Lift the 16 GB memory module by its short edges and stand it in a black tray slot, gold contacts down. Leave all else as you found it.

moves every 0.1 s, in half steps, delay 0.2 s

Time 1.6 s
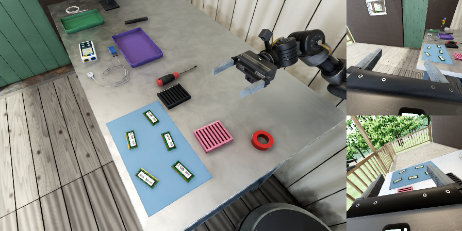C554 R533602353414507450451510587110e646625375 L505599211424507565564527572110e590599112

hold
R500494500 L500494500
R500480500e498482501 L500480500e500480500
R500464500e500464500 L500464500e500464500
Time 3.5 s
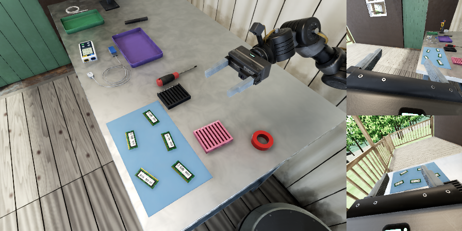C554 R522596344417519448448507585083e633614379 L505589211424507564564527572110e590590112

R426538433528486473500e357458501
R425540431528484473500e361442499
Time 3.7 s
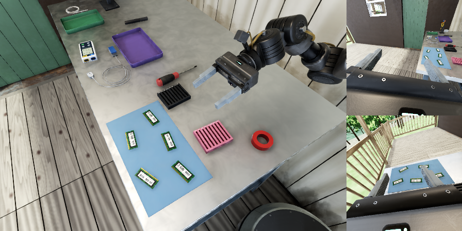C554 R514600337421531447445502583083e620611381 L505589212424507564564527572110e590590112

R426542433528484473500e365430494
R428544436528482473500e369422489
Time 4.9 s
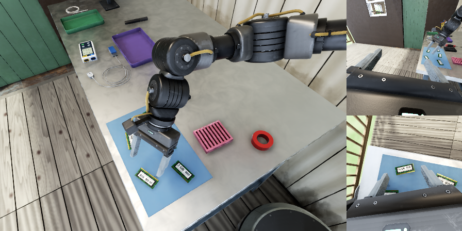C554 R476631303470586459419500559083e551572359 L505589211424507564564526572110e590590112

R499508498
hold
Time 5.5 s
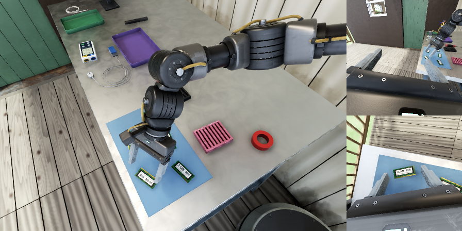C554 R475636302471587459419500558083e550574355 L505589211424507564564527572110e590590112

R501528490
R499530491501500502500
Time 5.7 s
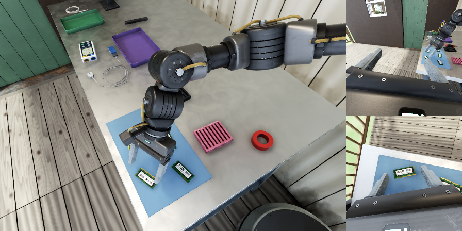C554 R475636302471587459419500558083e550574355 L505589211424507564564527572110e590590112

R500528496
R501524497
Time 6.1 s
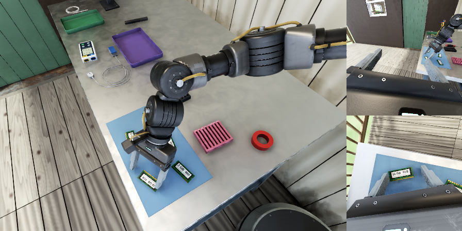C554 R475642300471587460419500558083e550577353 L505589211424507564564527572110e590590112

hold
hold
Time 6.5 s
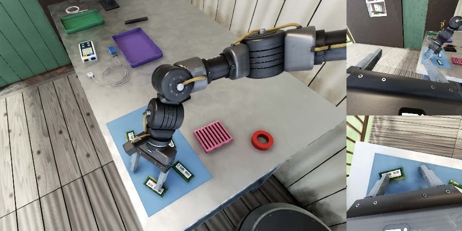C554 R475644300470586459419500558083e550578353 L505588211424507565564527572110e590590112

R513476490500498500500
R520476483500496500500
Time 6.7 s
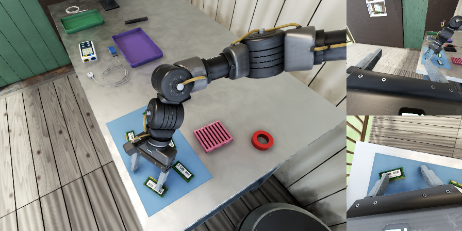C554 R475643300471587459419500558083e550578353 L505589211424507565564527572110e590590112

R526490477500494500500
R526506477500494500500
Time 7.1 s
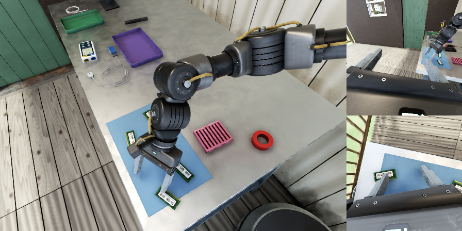C554 R479640296472587459417500556083e551578355 L505588211424507565564527572110e590590112

R507520496
R502514499
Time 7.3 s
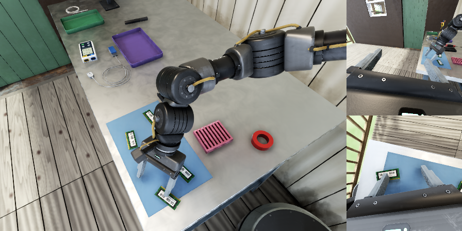C554 R481642294472587458417500555083e552579355 L505589211424507565564527572110e590590112

R499506498
hold
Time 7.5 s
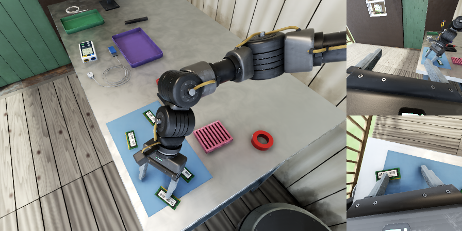C554 R482644294472587458417500555083e552581355 L505589211424507565564527572110e590590112

hold
R500504500
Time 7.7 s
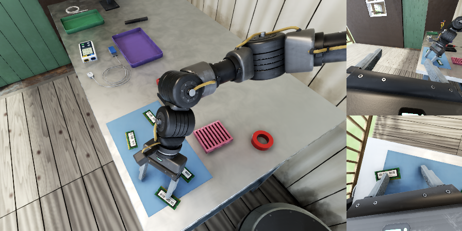C554 R482644294472586458417500555083e552581354 L505588211424507565564527572110e590590112

R500502500
R502496499
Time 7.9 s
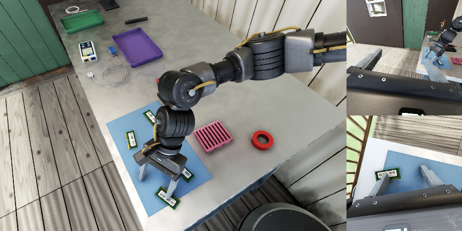C554 R482644294472586458416500555083e552581354 L505589212424507565564527572110e590590112

R502486496
R508476490
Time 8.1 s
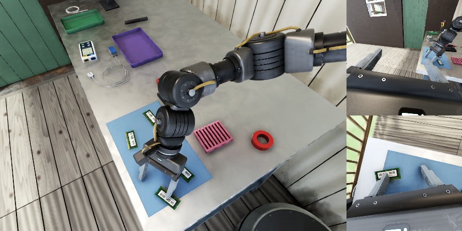C554 R482644294472586458417500555083e552581354 L505589211424507564564527572110e590590112

R517470485501502502500
R525476480500504500500
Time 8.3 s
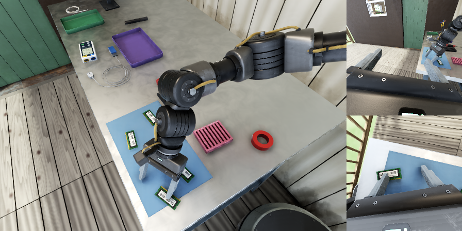C554 R482643293472586458417500555083e552580355 L505589211424507564564527572110e590590112

R528486476500506500500
R528496476 L500500500
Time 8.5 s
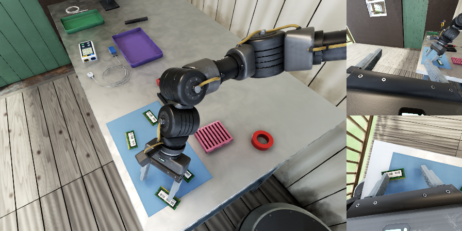C554 R484639291471587459417499556083e553580356 L505589211424507565564527572110e590590112

R524504478500504500500
R518508484
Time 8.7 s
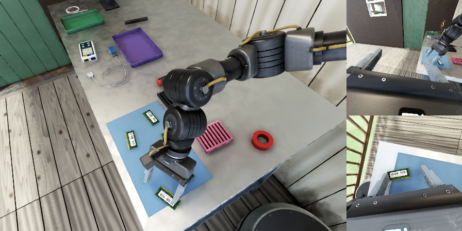C554 R487638289470586459418499558083e553581356 L505589211424507565564527572110e590590112

R513510490
R505506497
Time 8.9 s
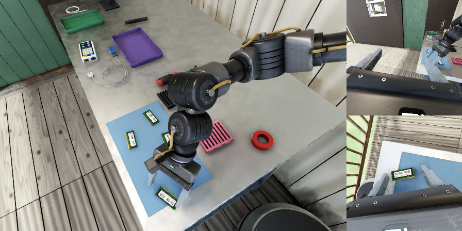C554 R489639287470587460419499559083e554582356 L505589211424507565564527572110e590590112

R502504499
hold
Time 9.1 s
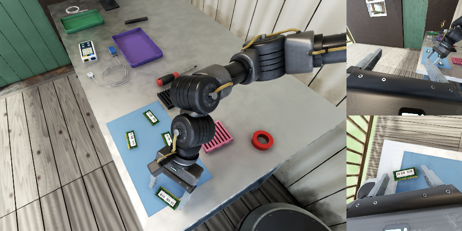C554 R490640286470587460419499559083e555583356 L505589211424507565564527572110e590590112

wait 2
R500508500
R500516500
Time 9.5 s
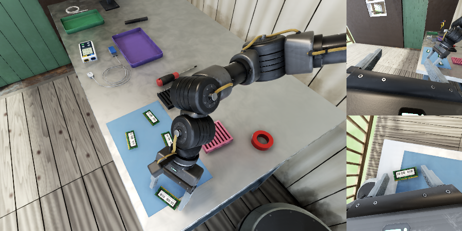C554 R490640286470586460419499559083e555583356 L505589211424507565564527572110e590590112

R500520500499500498500
R500516500
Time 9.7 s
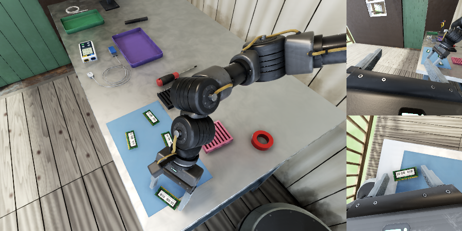C554 R490641286470587460419499559083e555584356 L505589211424507565564527572110e590590112

R501512502
R501508502
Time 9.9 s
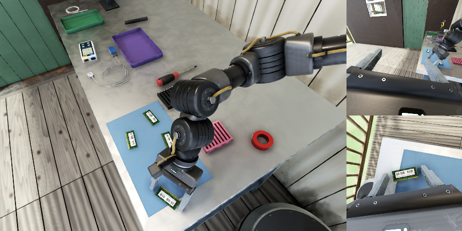C554 R490643286471587459419500559083e555585356 L505589211424507564564527572110e590590112

hold
R500502500
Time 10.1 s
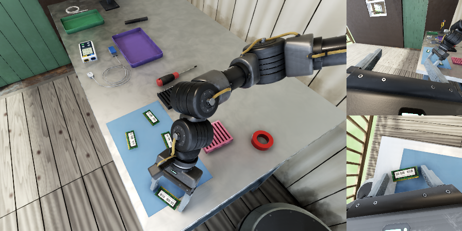C554 R490644286471587459419500559083e555585355 L505589211424507564564527572110e590590112

hold
hold
R500500500500500500492
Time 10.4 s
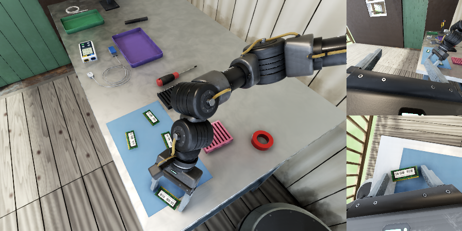C554 R490645286471587459419500559083e556585356 L505589211424507565564527572110e590590112

hold
hold
R500500500500500500492
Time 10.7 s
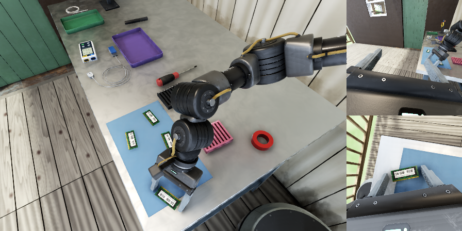C554 R490645286471587459419500559083e556585356 L505589211424507565564527572110e590590112

hold
R500500500500500500492
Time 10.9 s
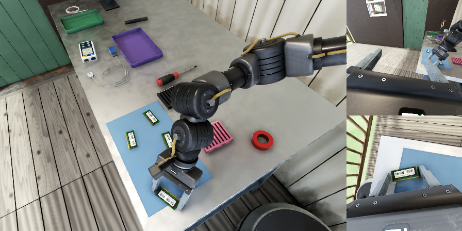C554 R490645286471587459419500559075e556585356 L505589211424507565564527572110e590590112

hold
hold
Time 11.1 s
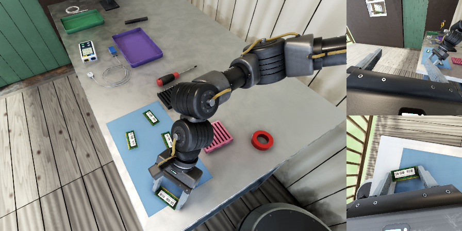C554 R490645286471587459419500559069e556585356 L505589211424507565564527572110e590590112

R500498500
R500486500
R500472500
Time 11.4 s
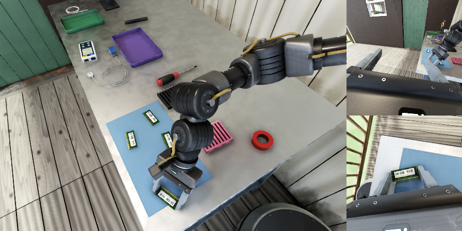C554 R490645286471587459419500559069e556585356 L505589211424507565564527572110e590590112

R500458500
R502452499
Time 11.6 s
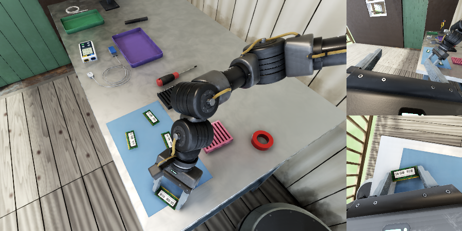C554 R490644286471587459419500559069e555585356 L505589211424507565564527572110e590590112

R500454500
R500464500
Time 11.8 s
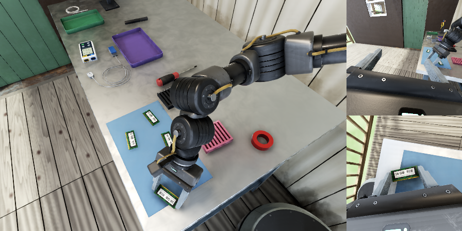C554 R490640286470586459419500559069e555583356 L505589211424507565564527572110e590590112

R500480500
hold
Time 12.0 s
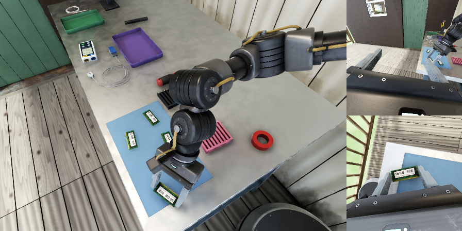C554 R490635286470586460419500559069e553580357 L505589211424507565564527572110e590590112

hold
hold
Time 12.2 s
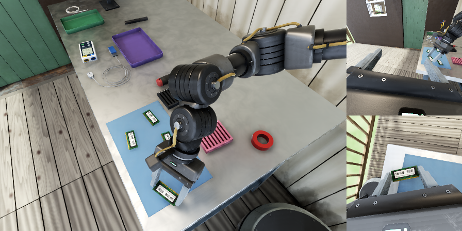C554 R490632286470587460419500559069e553579357 L505589211424507565564527572110e590590112

R498500501500484500500
R496500505500468500500
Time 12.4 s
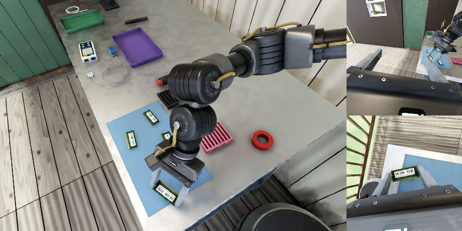C554 R490632286471587460419500559069e553579357 L505589211424507565564527572110e590590112

R493502507500448500500
R493504507500434500500e466448472
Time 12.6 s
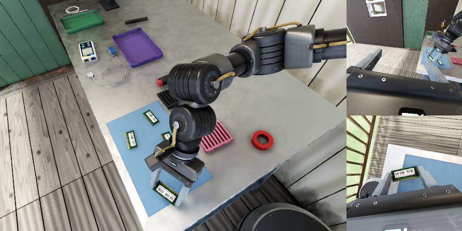C554 R490632286472587458417500555069e552578357 L505589211424507565564527572110e590590112

R492506510499428498500e454422455
R492508510500428500500e449410435
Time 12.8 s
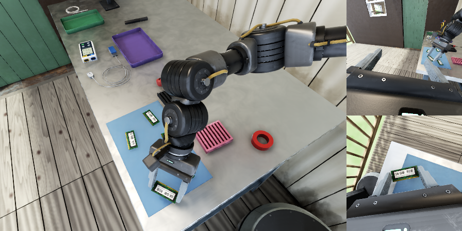C554 R490633287480587454408500540069e551576356 L505589211424507564564527572110e590590112

R492508510501438502500e454426418
R494510509501450502500e462448404
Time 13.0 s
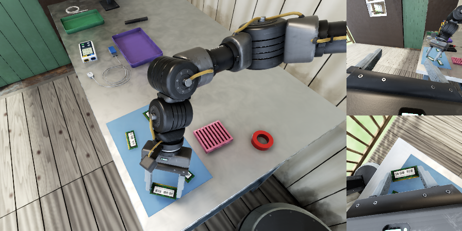C554 R489633288493586450401501515069e546568351 L505588212424507564564527572110e590589112

R496512509502456499500e470462382
R495514508500460500500e481482378
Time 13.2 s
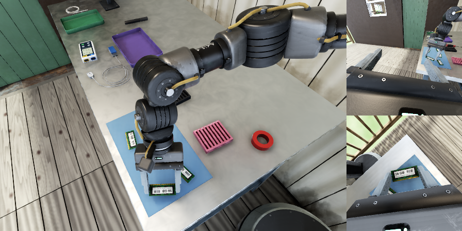C554 R488634289504586450400500492069e541560343 L505589211424507564564527572110e590590112

R490512506501464502500e494500403
R493514504501468502500e502512442
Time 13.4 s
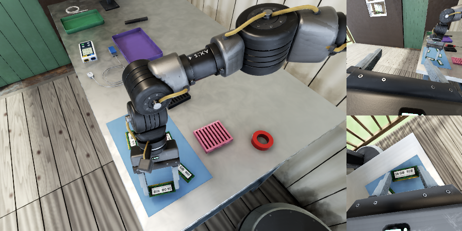C554 R488636290513586451403501476069e538556332 L505589211424507564564527572110e590589112

R499522506500474500500e500516474
R501530506500486500500e504520495
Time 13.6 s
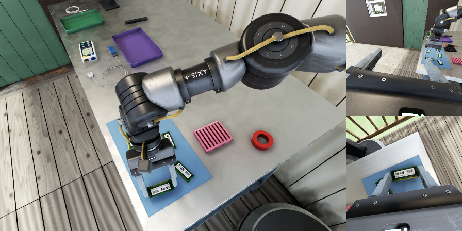C554 R486637290518586453407500463069e537556321 L505589211424507564564526572110e590589112

R502530503e502516503
R501522502e501510506
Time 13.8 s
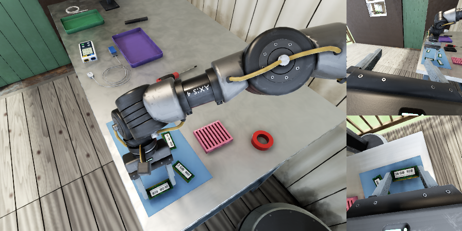C554 R486639290523587456411500454069e537557317 L505589211424507564564526572110e590589112

R500512500e501504506
R500508500e500500507
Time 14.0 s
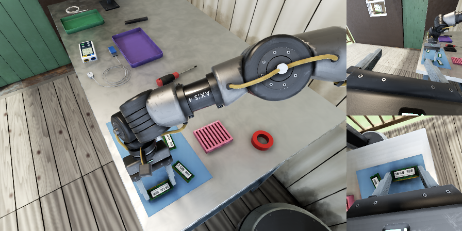C554 R486642291524587456412500452069e538559317 L505589212424507564564527572110e590590112

R500508500e500500507
R499506503e500500507
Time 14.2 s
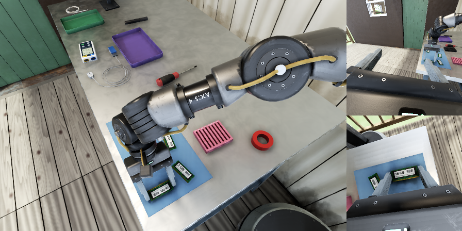C554 R486643291524587456412500452069e538559318 L505589211424507564564527572110e590589112

Re500500504
R500500500
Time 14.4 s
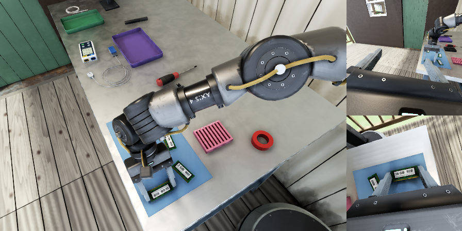C554 R486644291524587456412500452069e538560319 L505589211424507564564527572110e591589112

hold
hold
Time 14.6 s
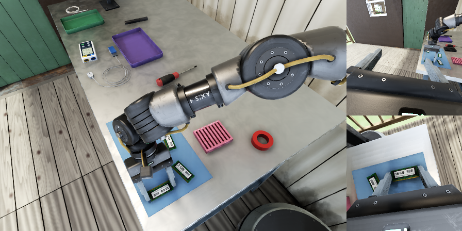C554 R486645291524587456412500452069e538560319 L505589211424507564564527572110e590589112

hold
R500500500500500500514
hold
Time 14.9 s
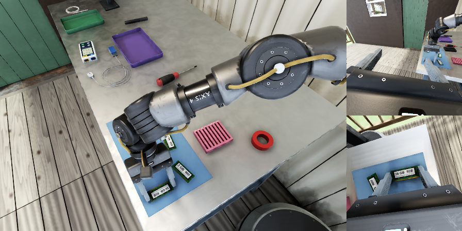C554 R486645291524587456412500452069e538559319 L505589211424507565564527572110e590589112

hold
hold
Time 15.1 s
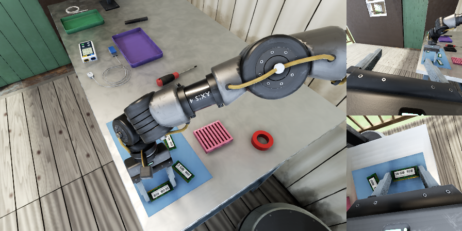C554 R486645291524587456412500452078e538559319 L505589211424507565564527572110e590589112

hold
R500490500503500501500
R500482500509500504500
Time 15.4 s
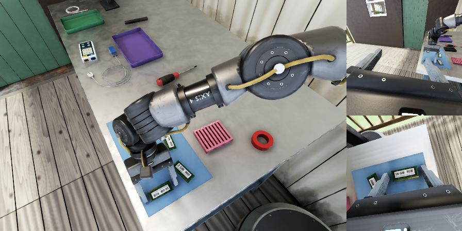C554 R486645291524587456412500452083e538560319 L505589211424507565564527572110e590589112

R500480500528500516500
R502482499546500526500
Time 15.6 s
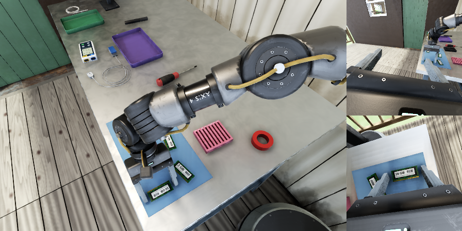C554 R486644291524587457412500452083e538559319 L505589211424507565564527572110e590589112

R502482499555500529500
R502486499557500531500
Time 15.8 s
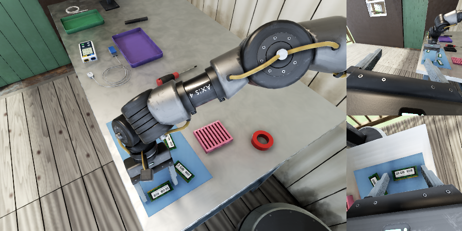C554 R486642291520591464412500453083e537553321 L505589211424507565564527572110e590589112

R502492499559500532500
R500496500558500530500e502490423
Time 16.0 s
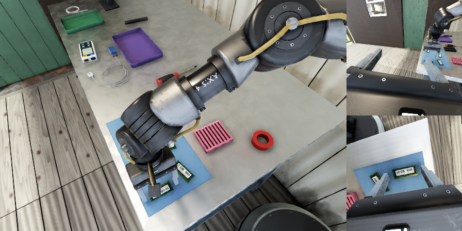C554 R486640291510598482412500453083e536544321 L505589211424507565564527572110e590589112

R500502500558500530500e508520410
R500504500555500529500
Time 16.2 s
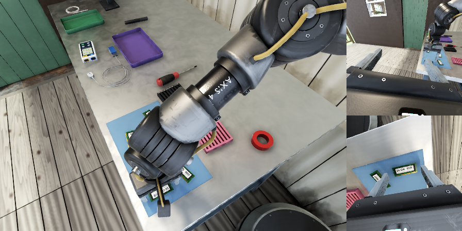C554 R487639291498600503412500453083e536540316 L505589211424507564564527572110e590589112

R502504499549500526500
R502504499541500522500
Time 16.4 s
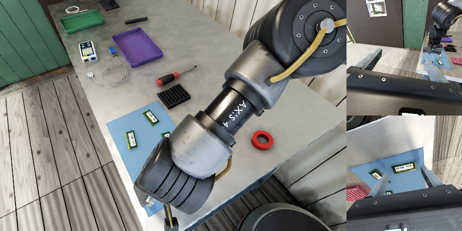C554 R487639291488596523412500452083e537541307 L505589211424507564564527572110e591589112

R500506500529500517500
R500506500519500512500e514536461
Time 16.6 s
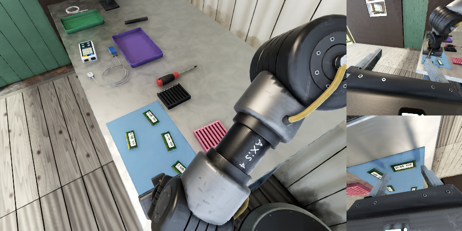C554 R487640290479589540412500452083e539544297 L505589211424507564564527572110e590589112

hold
hold
